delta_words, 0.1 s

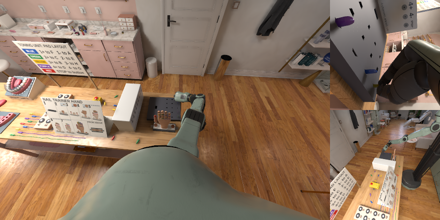R 115 818 703, -7 74 67, -98 -18 9, 0, tips 19 45 148, 23 61 150, 8 53 83, -13 49 74. Base. Head -6 55. Camera 1722, 0 82 57, 100 0 0

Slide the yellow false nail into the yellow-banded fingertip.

R right 1t502513496i501492496m500500496r500501497 B500500500 E499500
